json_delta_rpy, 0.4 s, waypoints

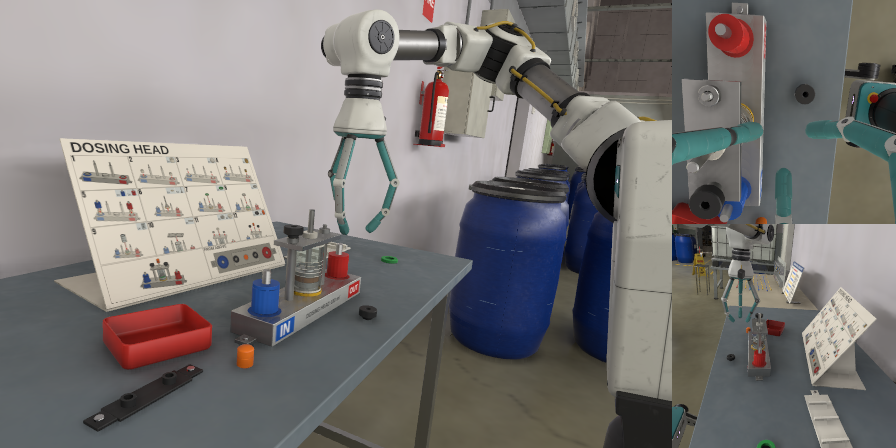R 452 -71 167, 0 -3 -100, -91 42 -1, 44, tips 0 -28 200, 25 14 200, -25 14 199. Base. Camera 113 584 308, 48 -85 -19, -86 -51 9

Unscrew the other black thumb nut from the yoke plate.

{"arm": {"position": {"x": 62.6, "y": 59.2, "z": 36.1}, "rotation": {"roll": 0.3, "pitch": -1.9, "yaw": -56.0}, "thumb": {"thumb_x": 0.0, "thumb_y": -0.1, "thumb_z": 0.0}, "index": {"index_x": -0.4, "index_y": -0.6, "index_z": -0.2}, "middle": {"middle_x": 0.5, "middle_y": -0.3, "middle_z": 0.3}}, "base": {"forward": -0.4, "left": 0.2, "turn_left": 0.0}}
